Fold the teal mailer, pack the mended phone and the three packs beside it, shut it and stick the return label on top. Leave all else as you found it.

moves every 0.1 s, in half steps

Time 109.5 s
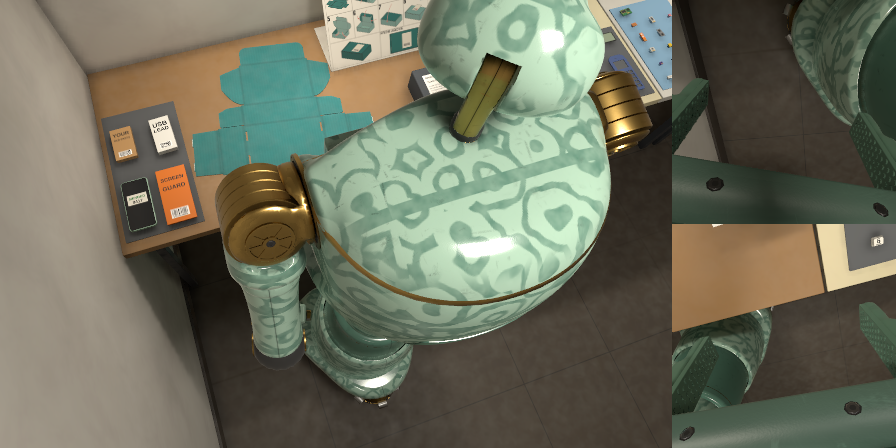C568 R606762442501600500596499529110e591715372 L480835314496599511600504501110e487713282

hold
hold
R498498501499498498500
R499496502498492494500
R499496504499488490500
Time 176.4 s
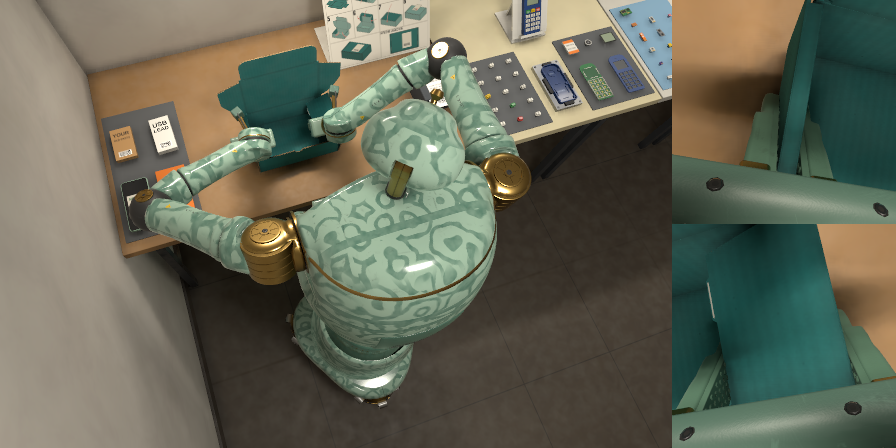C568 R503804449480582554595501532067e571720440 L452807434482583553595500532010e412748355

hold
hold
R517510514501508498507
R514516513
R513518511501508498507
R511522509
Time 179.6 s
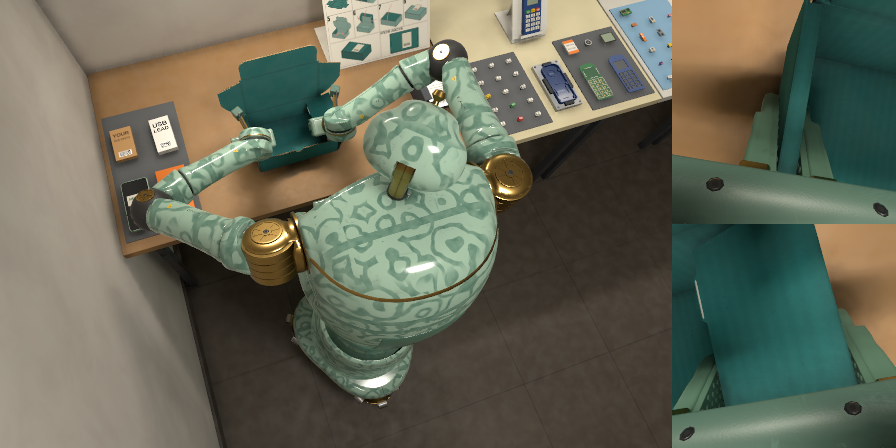C568 R504806449481583552595503530070e572721440 L452807434481583553595501532010e413748355

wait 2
R513522515507502496490
R514508519
R512498519508500498500
R512490519
hold
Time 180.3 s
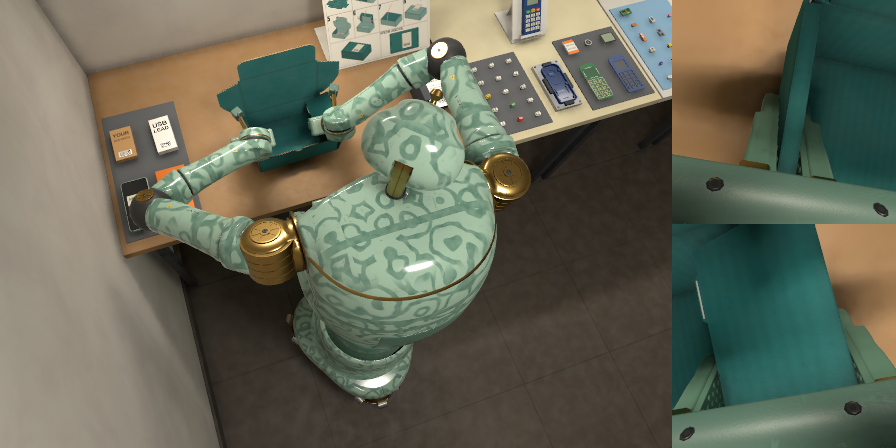C568 R504805450481582554595501532069e571720440 L452807434481583553594500533010e412748355

hold
R515502515502504499500
hold
hold
R514508513502504499507
R513514511
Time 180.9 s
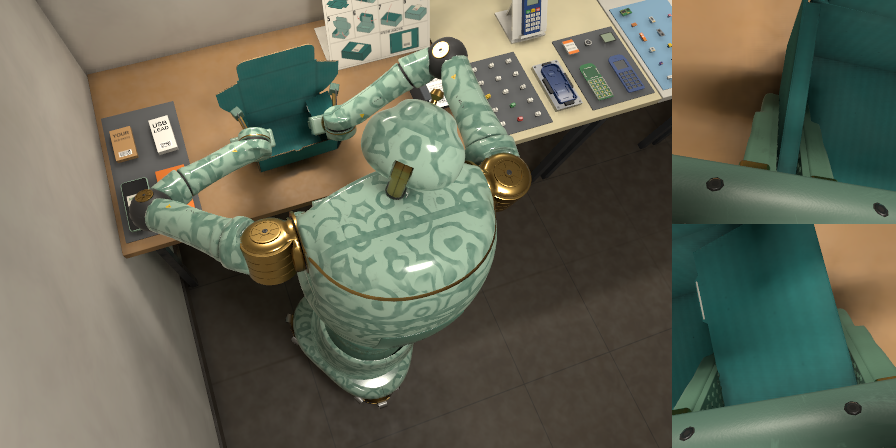C568 R504805450481582554595501532070e572720440 L452807434481583553595500533010e412748355

R513518509501504498507
R510518507501504498507
R510524507
R510530507
R510534507
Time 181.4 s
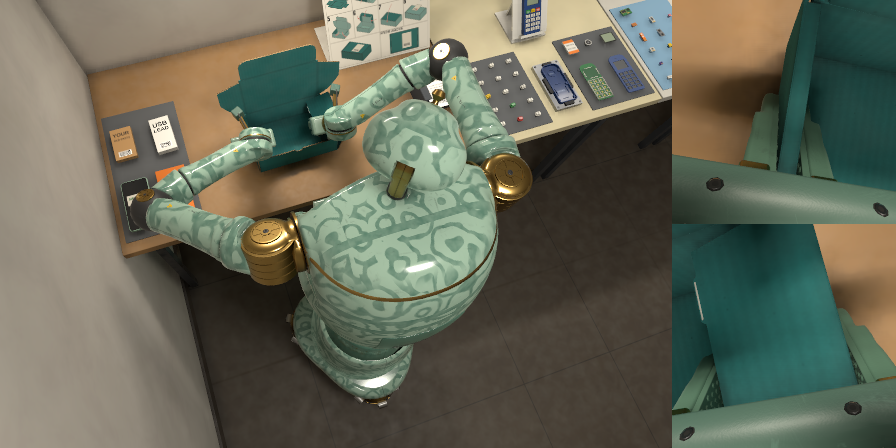C568 R504806450481582553595502531070e572721440 L452807434481583553594501533010e413748355

R510538507503502497507
R511538509505502496500
hold
hold
R510522514508500498490
R511506518
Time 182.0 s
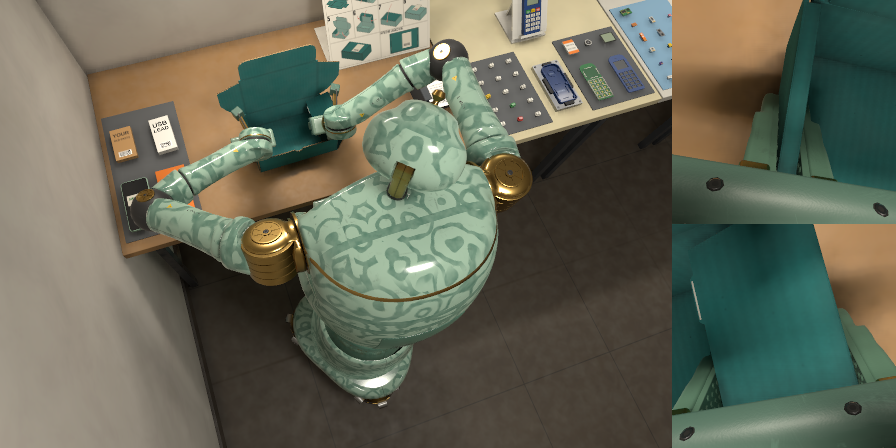C568 R504806450481583552595502531070e572721440 L452807434481583553594501533010e412748355

R511496518
R511490516
R510492514
hold
L491514496504504501507
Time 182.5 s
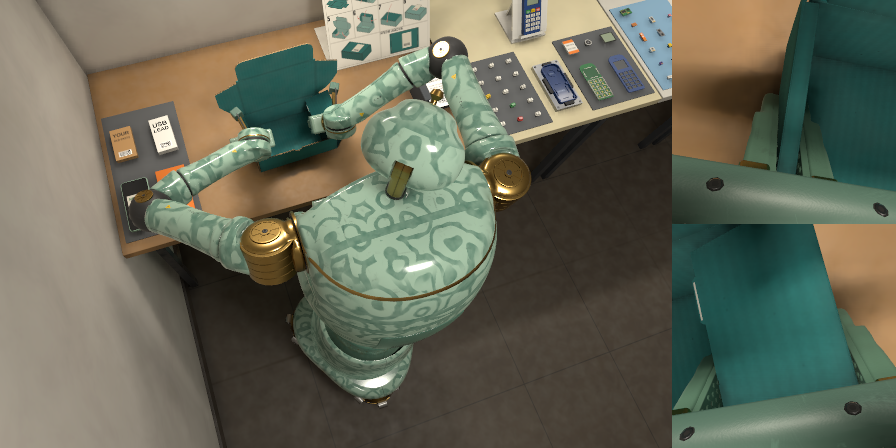C568 R503804451481582554595502532070e572719440 L452807434481583553594500533010e412748354

L493514496
hold
L493514496
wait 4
R512508511503502497507
R511514509
R509518508501502498507
R506518507 L493514496504506499500
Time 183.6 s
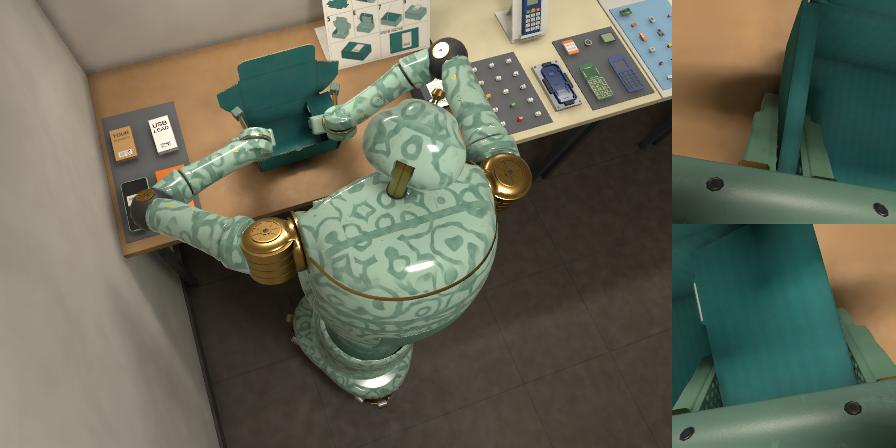C568 R504805451481582554595501532071e572720440 L452807434480583553594501533010e412748355

R506524507
R508528506
R508534506
R508536506505502496507
R507536508
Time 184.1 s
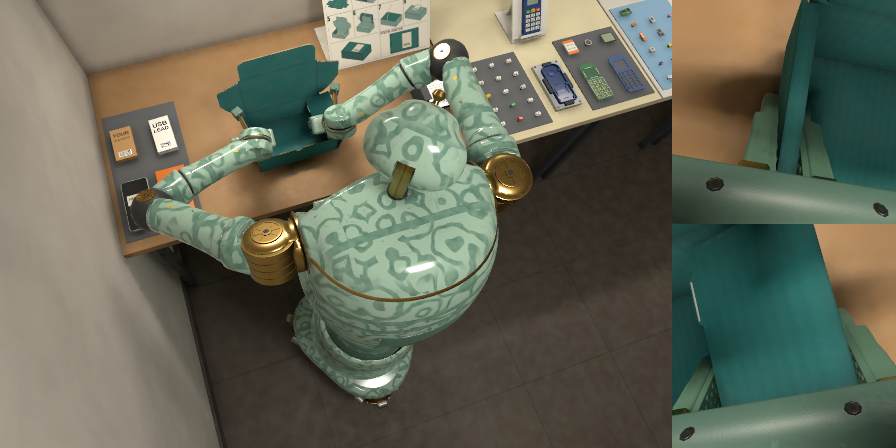C568 R504806451481583552595502531071e572721440 L452807434480583553594501533010e413748355

R507536508
R507534508508500498500
hold
R507532508508500498490
R507518510
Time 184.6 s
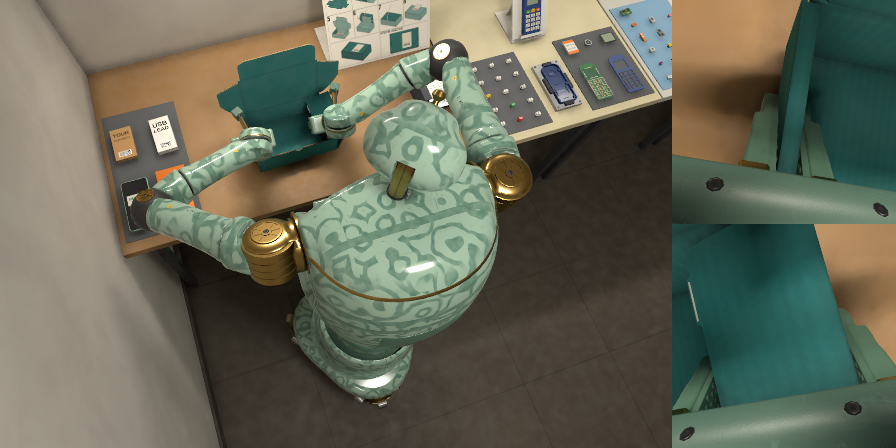C568 R504806451481584552595502531071e572721440 L452807434480583553594501533010e412748355

R508504514
R508494514
R508488514508498498500
R508490512
R509498510
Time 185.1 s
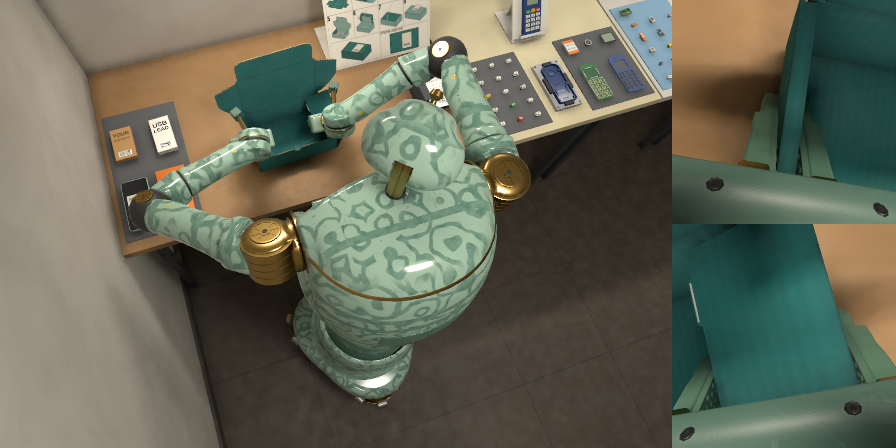C568 R504804451482583553595501532070e572719440 L452807434481583553594500533010e412748354

hold
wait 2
R509508510504500499507
R507514508
R506516507502500499507
R504516505
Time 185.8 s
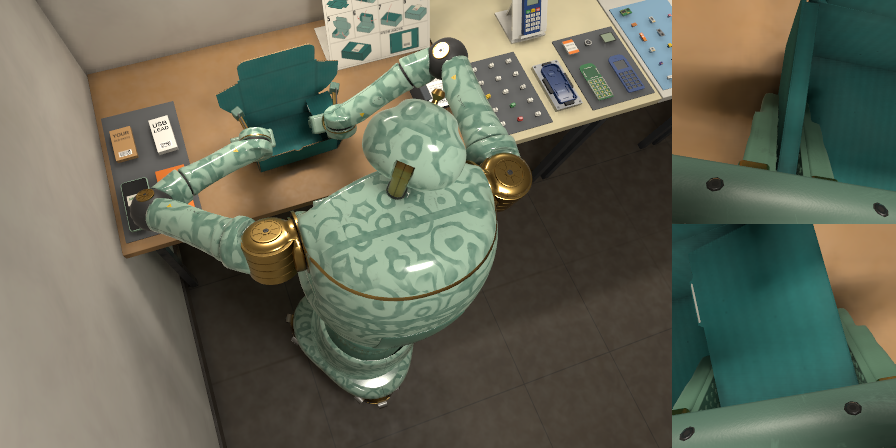C568 R504806452481582554595501532071e572720440 L452807434480583553594502533010e412748355

R504522505
R504528505
R504532505 L493514498503506497507
R504536507
hold
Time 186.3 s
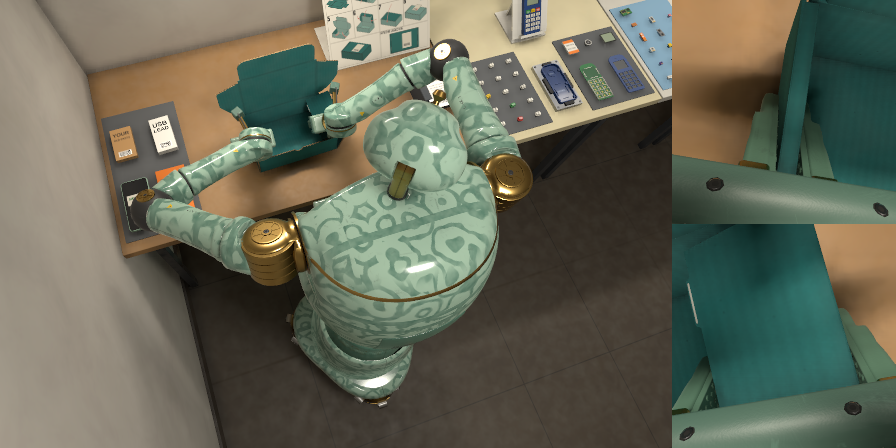C568 R504806452481583552595502532071e572721440 L452807434480583553594502533010e412748355

R504534507
hold
hold
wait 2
R505518511510500497490
R506504513
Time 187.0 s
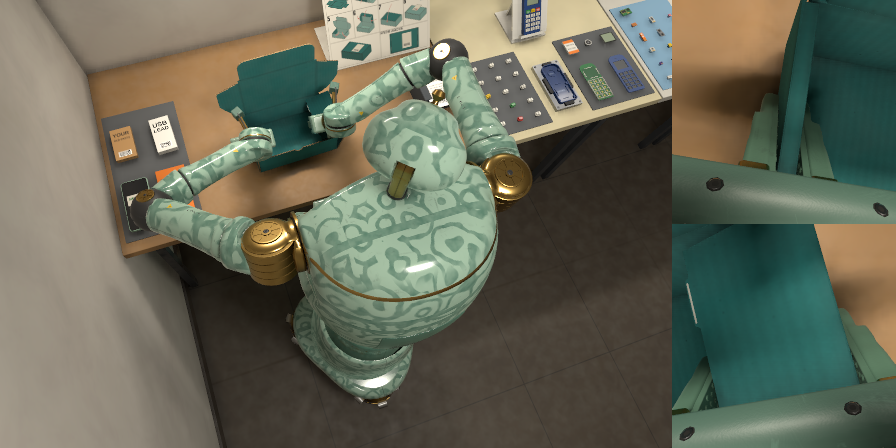C568 R504806452481583552595502532071e572721440 L452807434480583553594501533010e412748355

R506494513508498500500e507498502
R505488511e509496502
R507490508 L493514496504506499500
R507498508
hold
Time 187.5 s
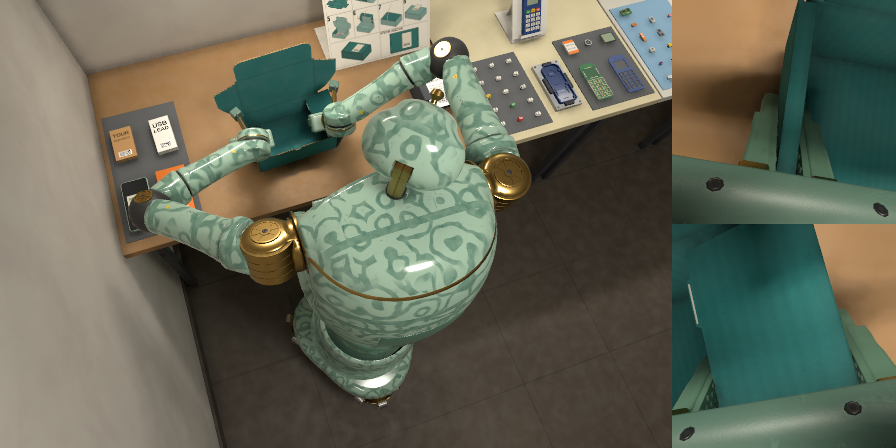C568 R504804452481583553595502532070e573720440 L451807434481583553595500532010e412748354

hold
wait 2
R507500508504500499505
hold
R507498508504500499529
hold
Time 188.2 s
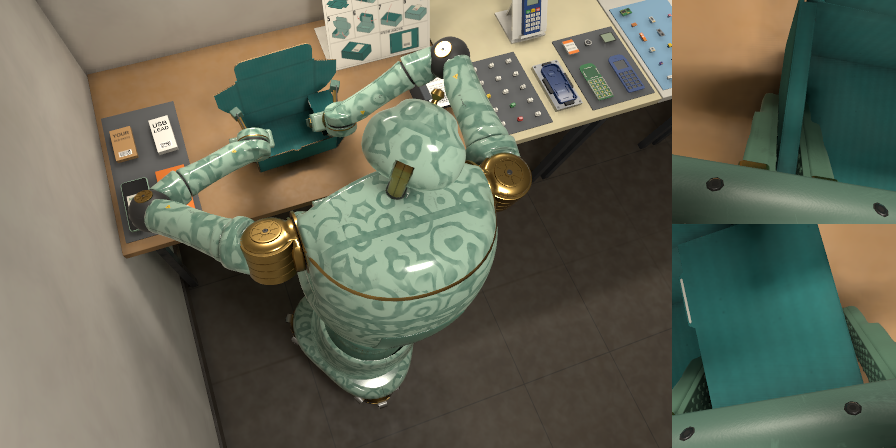C568 R504804453481582554595501532100e573720440 L451807434482583553595500532010e412747354

R502494501
R512472490
R521448479
R529434477491500498500
R532432482483500499500
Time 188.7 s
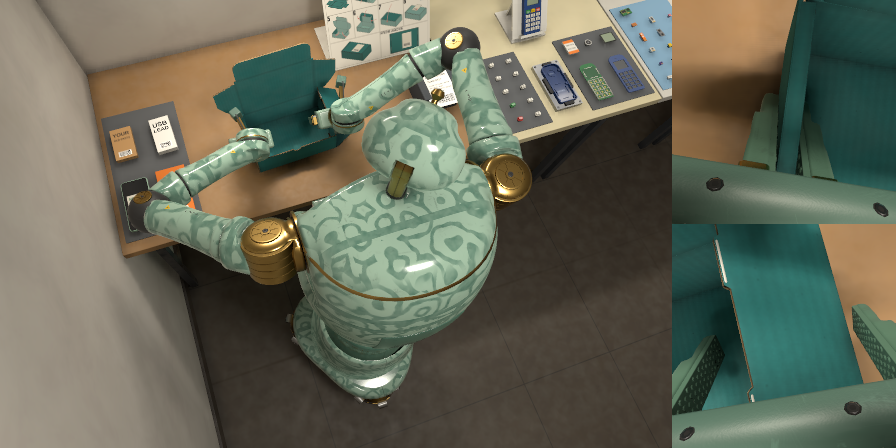C568 R509794449481583552595501532100e578711441 L451807434483583554595500531010e412747353

R529440494472498498500
R528450502466498497500
R527456507464498498500
R526456509462498498500
R525458507462498498500
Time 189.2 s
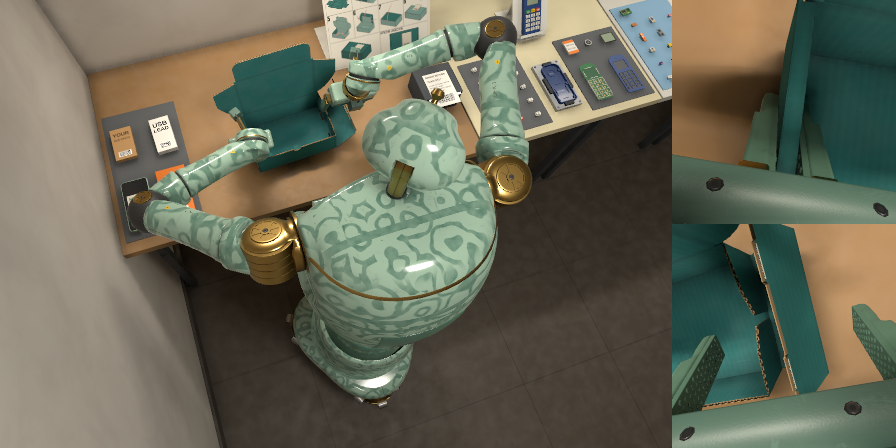C568 R517780449482595525594509533100e595704441 L451807434483583554595500531010e412747353

R523460508465498500500
R514474504477498500500
R502490501
hold
hold
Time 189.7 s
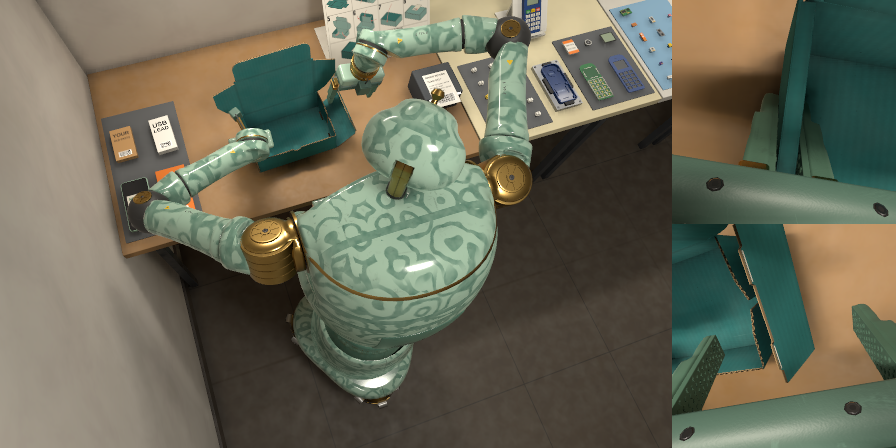C568 R520774450481598509594515532100e601704441 L451807434483583554595500531011e412747353

hold
hold
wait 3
R512502513488496508478 L496514499502498501490
R526506526475490515463 L496514499502496501500
R529516529473490522500 L496514499503496503500
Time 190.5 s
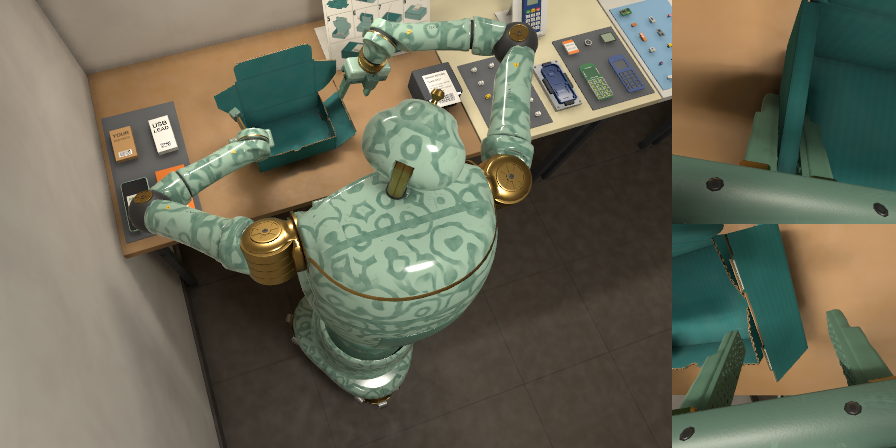C568 R524775454474596497590526534063e606707441 L451807434481583553594500534009e412748354

R523528522474492526493 L496514499503496503500
R514540513480494531500 L496514499504496501500
R508552506485498534495 L496514499504496501500
R503558503485500535500
R503554503487500533500
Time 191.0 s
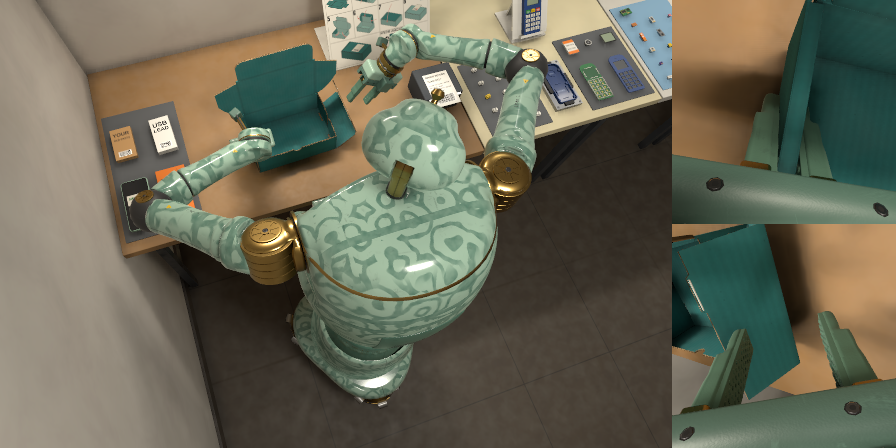C568 R527788456447582479577557530052e619725439 L451807433480583553593500536009e412748354

R502534501493502521500
hold
hold
R498502501
R496502499498500501503
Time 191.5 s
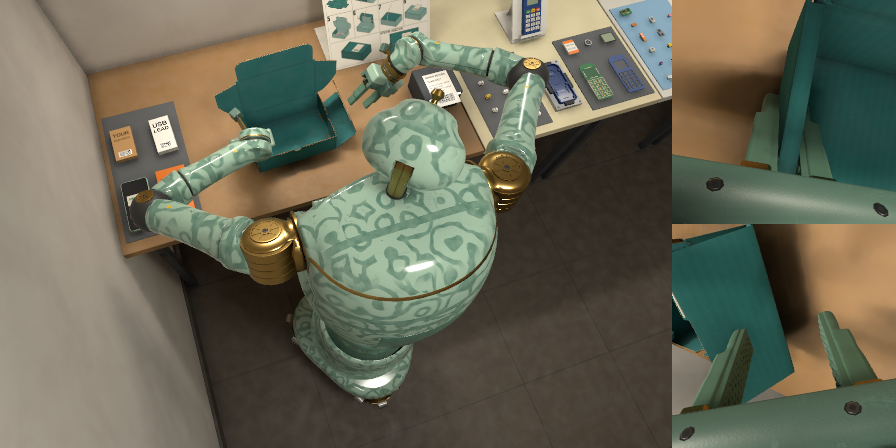C568 R527791456442579478573562529052e622731437 L451807433480583553593500536009e412748354

R477504492496498507500
R458506485494498514503
R449508481492498517500
R449508483494500516500
R449508481496500514500
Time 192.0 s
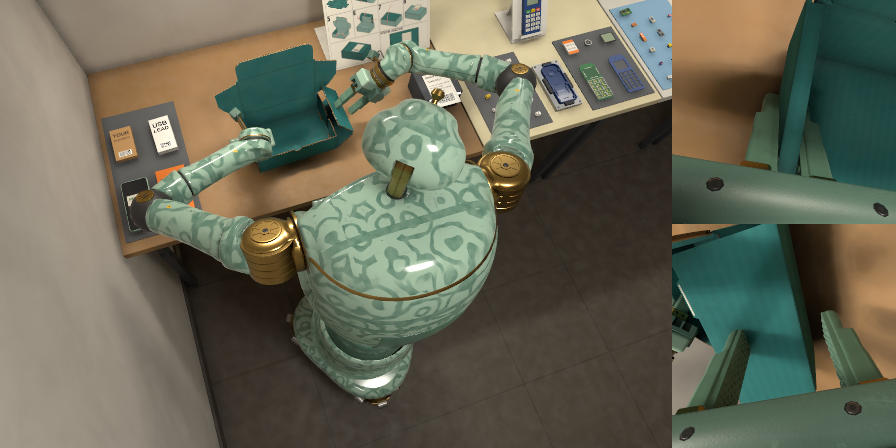C568 R517792453434570474565571526057e618737438 L451807433479583552593500537009e412748354

R453506480496500507500
R455502482
R458502483501500502500
R461502486502500499500
R465502487
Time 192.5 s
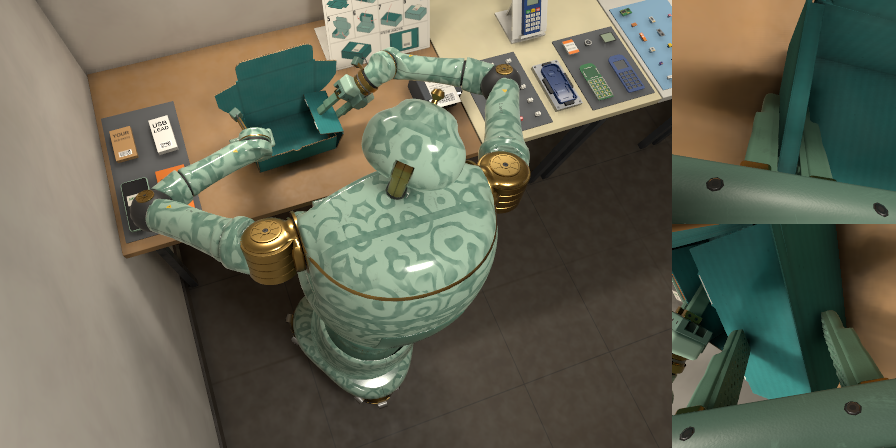C568 R505793448432568473563574525057e610740439 L451807433479583552593500537009e412748354

R479500492
R491500496
hold
hold
R496504501511504488500
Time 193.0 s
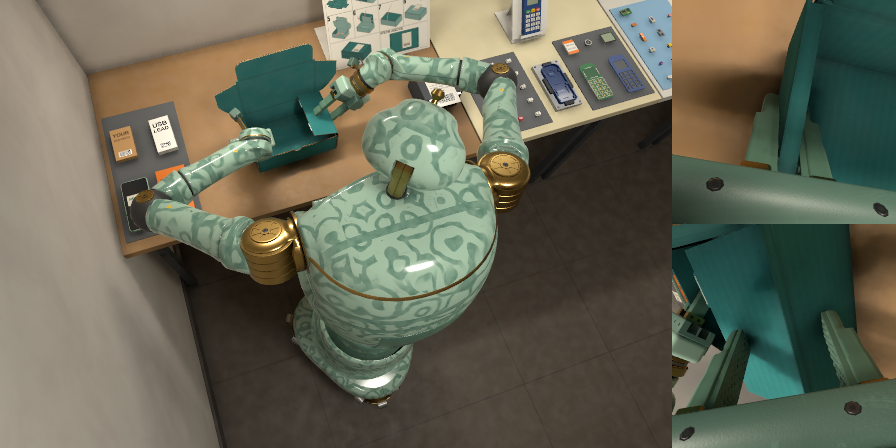C568 R503793447432569474564573526057e608740440 L451807433479583552593500537009e412748354

R495508504521510479497
R493506506526512474500
R495508506526512474494
R496508507523510479500e465450508
R496510507522508483497
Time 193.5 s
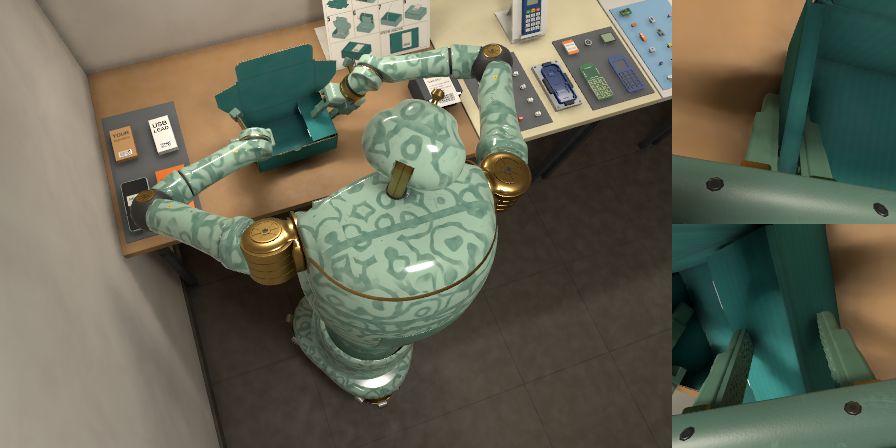C568 R502795448447585498580551533048e600727443 L451807433479583552593500537009e413748355

R498510507520506484500
R498510507520506484496
R498508507521506486500
R498508509523506485497
R499512511526506482500
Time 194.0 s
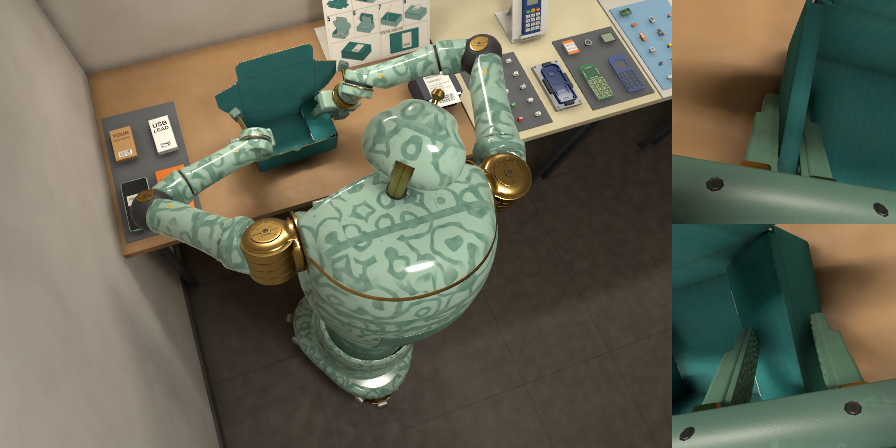C568 R502797450460590518588532536041e591720443 L451807433478583552593501537009e413748355

R499516513530506481494
R499518513532506480500
R499518513532506482494
R501518512527504486500
R501518512522502489496
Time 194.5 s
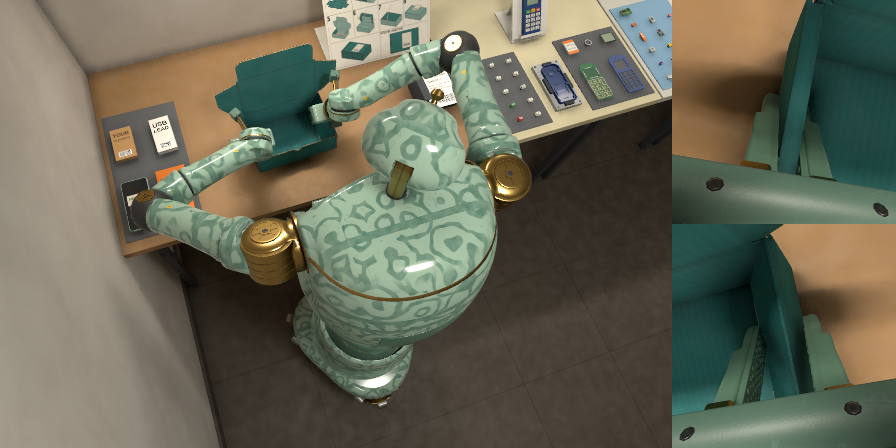C568 R502801453474587542592510538030e577716441 L451807433478583552593501538009e413748355

R504516513521502492500
R506518515519502493495
R508516512513500494500
R509512510
R508510506499502498491
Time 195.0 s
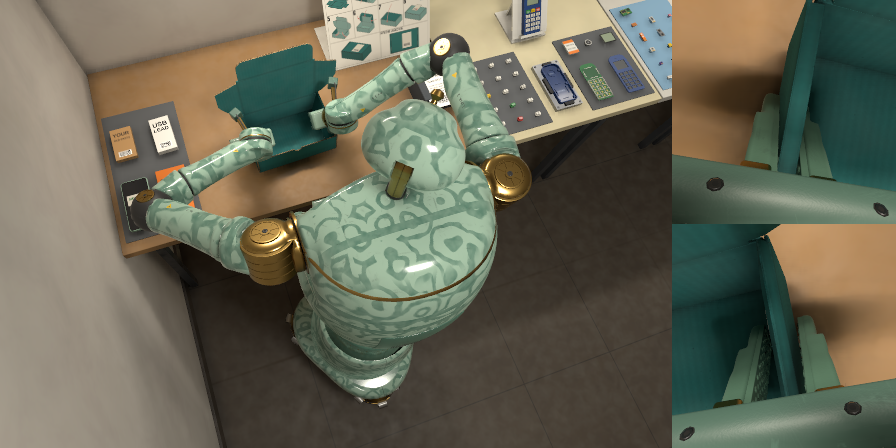C568 R502804455476581554592501539023e572716440 L451807433478583552593501538009e413748355

hold
hold
hold
R504504505499500496493
R504504505499500496493
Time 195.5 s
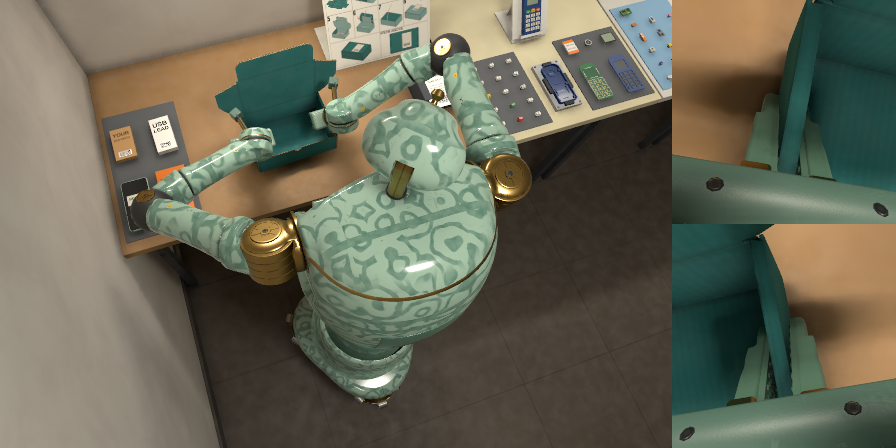C568 R503804455477582553592501538010e572717440 L451807433478583552593501538009e413748355

R501504504499502498495
R501502504500502500495
R501502504500502500495
hold
hold
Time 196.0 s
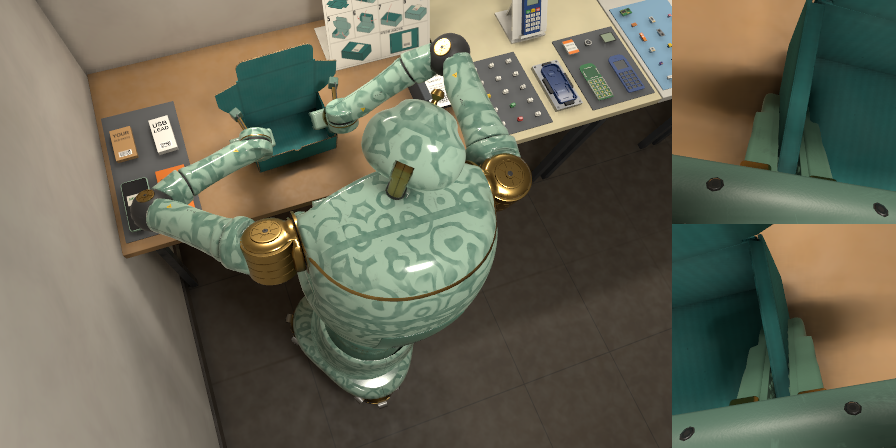C568 R503804455477582553592501539008e572717440 L451807433478583552593501538009e413748355

R501508502500502500507
R499512502
R501518502500502500507
R500524500
R500526500498502499507
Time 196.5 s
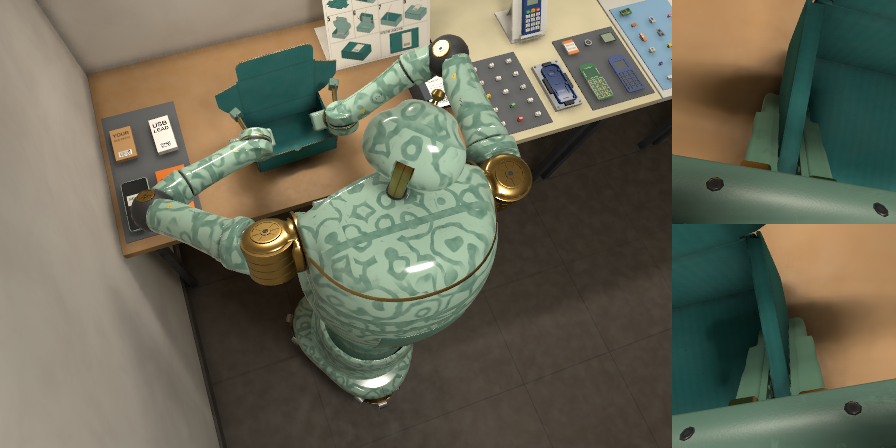C568 R503805455477581554592500538009e572717440 L451807433478583552593501538009e413748355

R500528500
R500532500
R498534501
R499532502502500499500
R499530502504500499507
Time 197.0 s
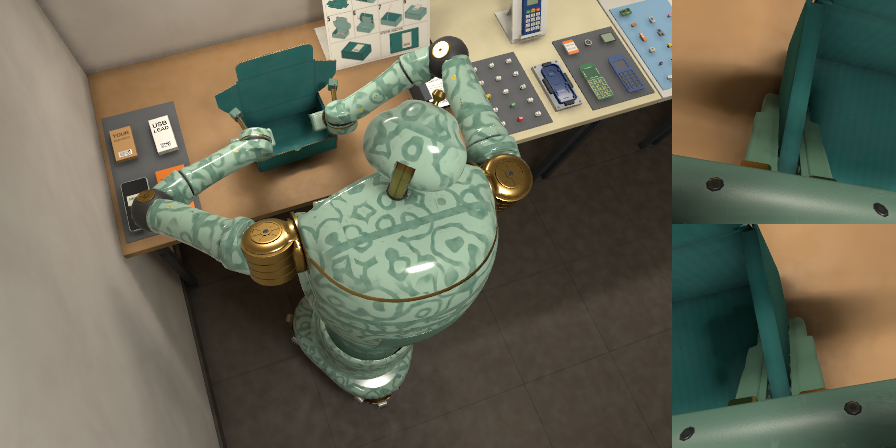C568 R503807455479583552593500538010e572718440 L451807433478583552593501538009e413748355

R499528502504500501500
hold
R499524502504500501520 L498512499504502499521
R499514502 L498502499
R499496502507500502505 L498486499504502501526e493488496
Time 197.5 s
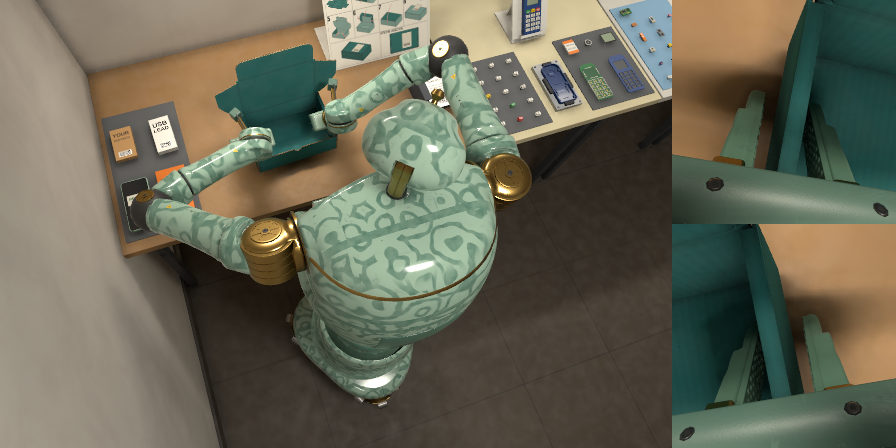C568 R503807454479583551592500538035e572718440 L451807433479583552593500538035e413748355

R500460500 L499448496504502501500
R502424493505502503504 L502414491502502499506
R507404488 L502402485498502499500
R514404490499500498506 L495408483493500498511
R533416499491500496500 L477436479482500495500
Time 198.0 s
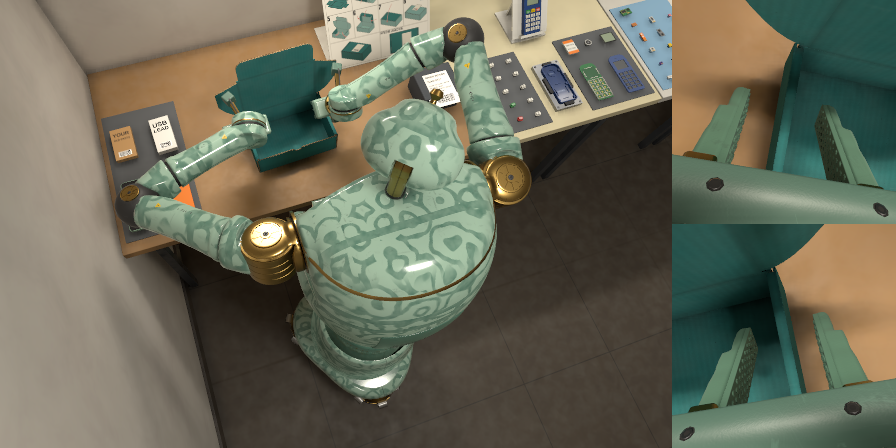C568 R506786453479583552593500538045e576704439 L450785430480584550593500537052e409738353

R554430507481500493505 L464466475472500489509
R570442513476498490500 L457486475467500487500
R577448513474498491505 L455496475467498487510
R579452515474500491500 L456500477467498487500
R582452516472500489505 L455500475465500487510
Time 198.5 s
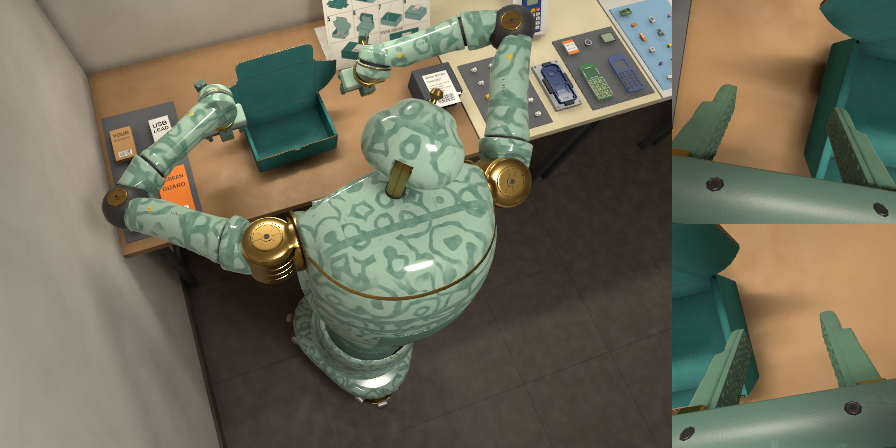C568 R526771457486593534592500538060e598693438 L438782424491597523593500538081e406731349

R582452516472500489500 L455500474467500487500
R575454514474500491500 L452502470467498487509
R548470507484498494500 L445504462467500487500
R517488501493498498500 L441508455469500488504
R502498499498500499500 L436516444474500491500
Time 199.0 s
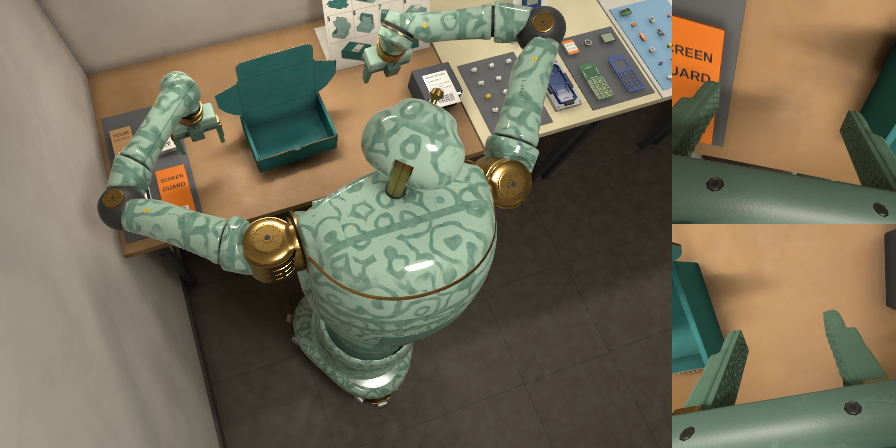C568 R538763460491598520592501539060e612690434 L423784413503600494593499538094e405728347

L434524432482502495500
L437530427491504498500
L441532425498504501500
L443532425500504500500
L446530430498504501500
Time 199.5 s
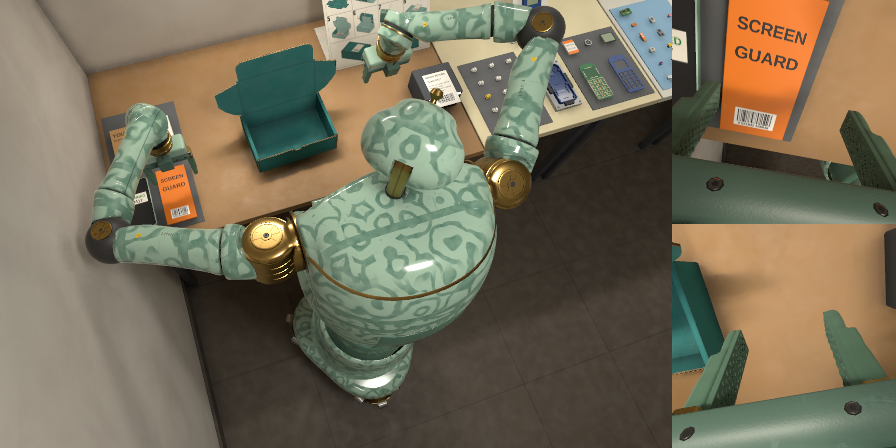C568 R538763459491598520592500539060e612690434 L407792394505599488594500535094e402729331

L466520456
R500500500
hold
hold
hold
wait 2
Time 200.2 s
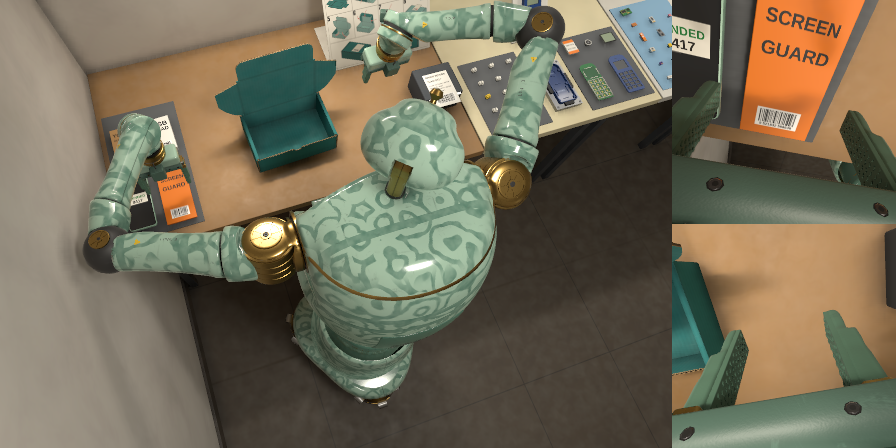C568 R538763460491598519592500539060e611690434 L404794390505599487594500534094e402729326

R502500499
hold
R502498499
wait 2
L502534499
L504568499500502500500
L504572499
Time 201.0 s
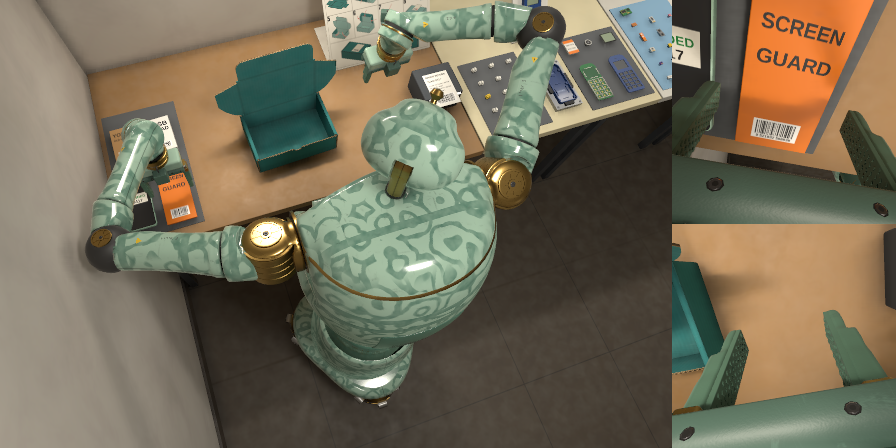C568 R538763460491598520592500539060e612690434 L404801390505599486594500533094e402731327

L502556499
L501530498
hold
hold
L500500500502500499478
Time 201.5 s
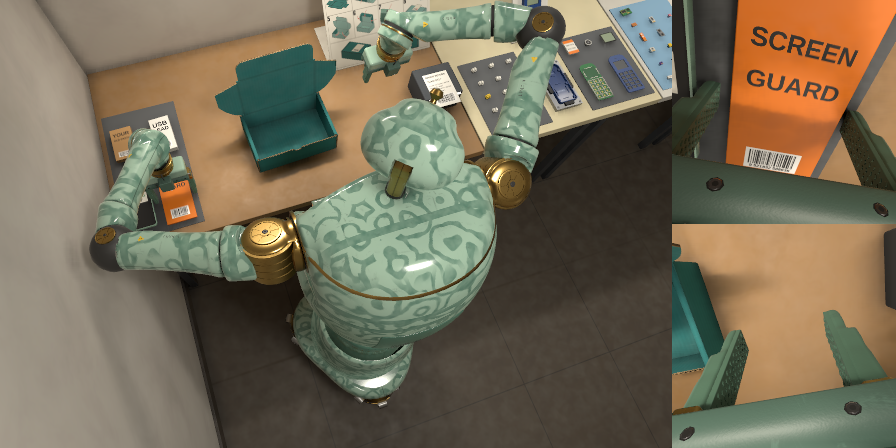C568 R538763460491598520592500539060e612690434 L404808390504599487594500533094e403734328

L500500500
L500498500500500500500
hold
L502496499
L501478498500500500493
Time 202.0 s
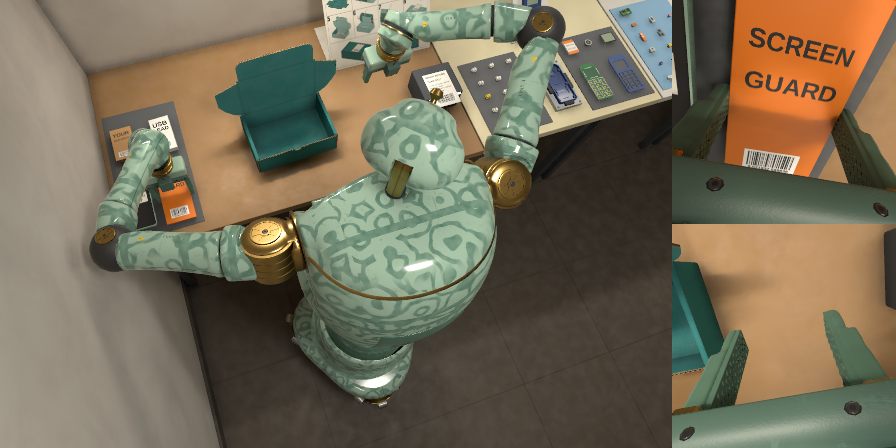C568 R538763460491598519592500539060e612690434 L405808390505599487594500533078e403734328

L499458498500500500504
L500448500
L500450500
L500468500
hold
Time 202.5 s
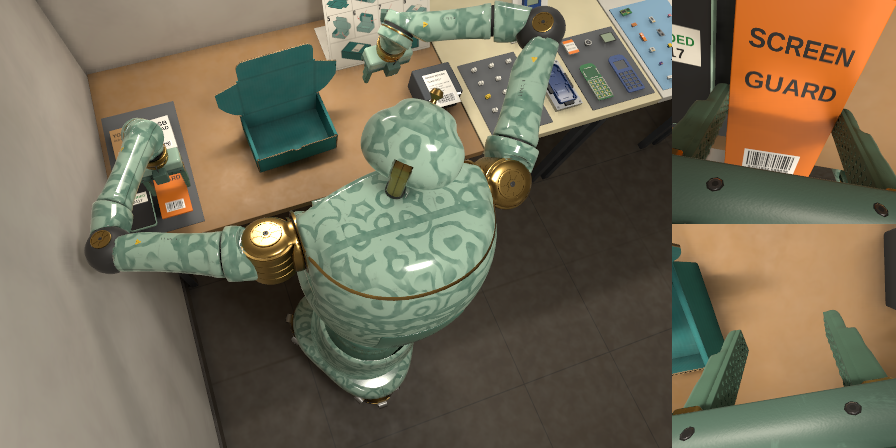C568 R538763460491598520592500539060e612690434 L404797390505599487594500533078e402730326

hold
hold
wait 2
L525484522500516500500
L549468546500532500500e502494549
R502500499 L558460556501538502500
